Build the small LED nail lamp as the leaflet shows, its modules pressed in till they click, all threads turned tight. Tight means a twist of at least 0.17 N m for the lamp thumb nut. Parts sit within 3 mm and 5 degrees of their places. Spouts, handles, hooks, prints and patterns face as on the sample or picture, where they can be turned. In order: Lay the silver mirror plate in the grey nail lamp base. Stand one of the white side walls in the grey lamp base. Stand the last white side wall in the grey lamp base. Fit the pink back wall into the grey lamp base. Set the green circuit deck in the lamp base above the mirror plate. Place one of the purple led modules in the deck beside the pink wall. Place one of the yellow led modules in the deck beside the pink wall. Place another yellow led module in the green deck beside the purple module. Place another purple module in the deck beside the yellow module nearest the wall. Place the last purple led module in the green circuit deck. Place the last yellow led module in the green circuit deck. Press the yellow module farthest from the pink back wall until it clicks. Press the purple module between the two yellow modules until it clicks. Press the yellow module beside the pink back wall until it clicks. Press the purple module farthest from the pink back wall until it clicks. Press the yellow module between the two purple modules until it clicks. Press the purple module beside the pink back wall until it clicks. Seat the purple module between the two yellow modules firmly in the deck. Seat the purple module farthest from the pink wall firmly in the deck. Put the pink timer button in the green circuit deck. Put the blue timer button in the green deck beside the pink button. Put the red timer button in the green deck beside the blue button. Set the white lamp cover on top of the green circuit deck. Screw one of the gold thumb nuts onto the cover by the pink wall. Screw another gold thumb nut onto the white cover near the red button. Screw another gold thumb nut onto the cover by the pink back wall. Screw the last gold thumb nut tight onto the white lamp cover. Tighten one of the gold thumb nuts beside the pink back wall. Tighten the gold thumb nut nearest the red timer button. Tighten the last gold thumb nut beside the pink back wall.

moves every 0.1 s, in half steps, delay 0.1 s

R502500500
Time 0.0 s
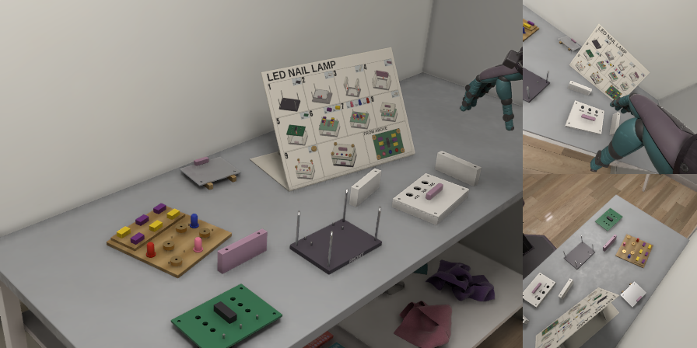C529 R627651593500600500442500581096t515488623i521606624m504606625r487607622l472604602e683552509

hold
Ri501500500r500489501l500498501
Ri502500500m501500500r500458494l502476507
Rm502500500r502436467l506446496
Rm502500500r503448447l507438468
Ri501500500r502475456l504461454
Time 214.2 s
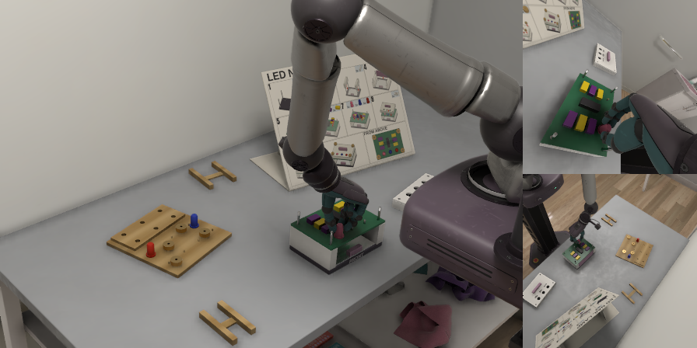C529 R548698552500600500587500549014t515530624i524558625m506560625r490543556l478542551e527568495

Rt501500500i500504500m500502500r500498504l501498503
Rt500501500m500502500r500499504l501497504
Rt500501500r500498507l500498504
Rr500500504
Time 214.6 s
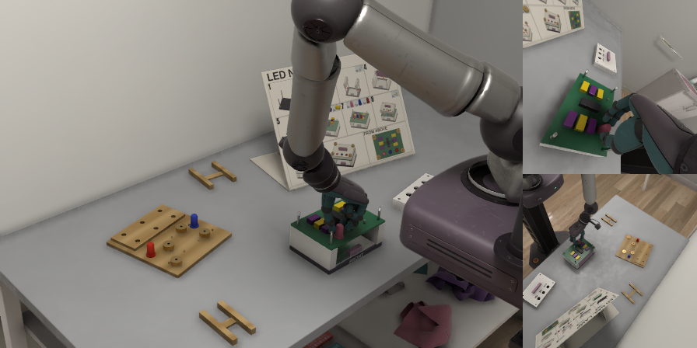C529 R548698552500600500587500549018t515530624i524563625m506563626r490542559l479540554e527568495

Rr500500504l500500502
Rr500500502
Rr500500502l501500502
Rr500500502
R502496502t500497500i500503500m500503500r500500502l500500502
R502478502r500499501l500500502
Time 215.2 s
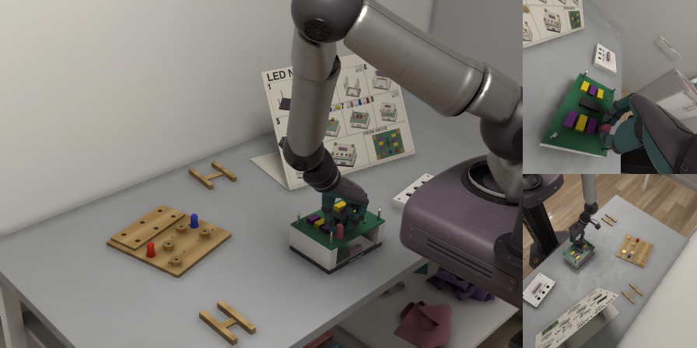C529 R548698552500600500587500549018t515530624i524563625m506564626r490541565l479540557e527568495

R496458503r500499501
R477450509498496502500
R452452516500492500500
R418464529500486500500e509484504
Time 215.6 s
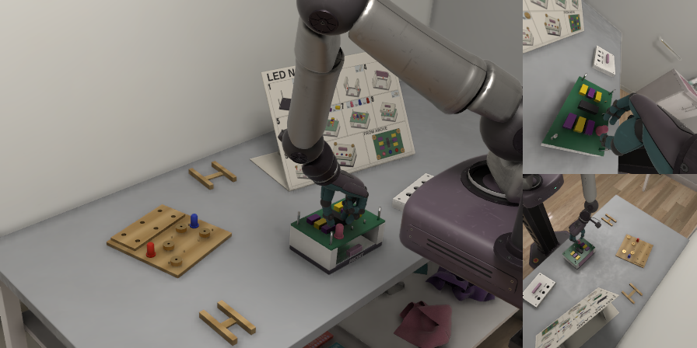C529 R547693552500600500587500550024t515527624i524566625m506566626r490540566l478540559e530564494

R391474536500482500500
R374484544500480500500
R366492545500480500500
R364498546500480502500
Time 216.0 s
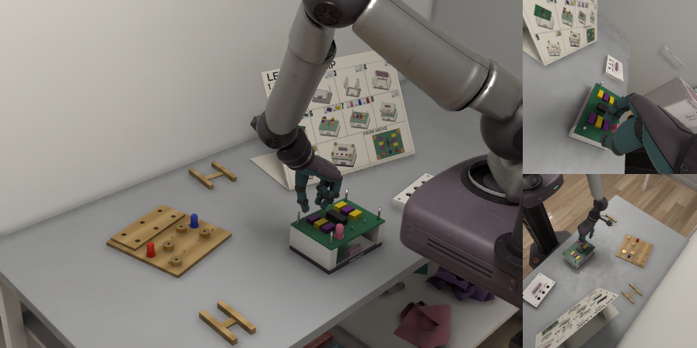C529 R532688558500600499582500557024t515527624i524566625m506566626r490540566l478540559e530563495

R364504546500478502500
R364508546500478502500
R364512546502478502500
R366518545502478502500
